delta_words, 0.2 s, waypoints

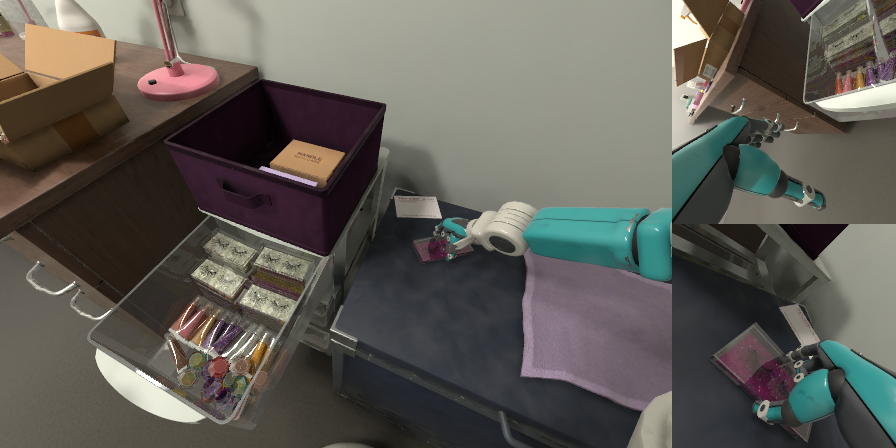R 212 442 327, -10 99 -2, -22 0 98, 29, tips 9 4 82, 9 57 83, 4 30 42, -6 28 37, -14 28 33. L -351 327 19, 0 100 0, 39 0 -92, 63, tips 10 8 81, 14 -69 82, 3 -70 83, -8 -70 80, -19 -69 68. Camera 454, 0 75 66, 100 0 0

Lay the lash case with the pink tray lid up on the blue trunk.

R left 1 down 2 tipaway 0 open 7t500494500i501506500m500500500r500500500l500500500 L left 1 tipaway 0
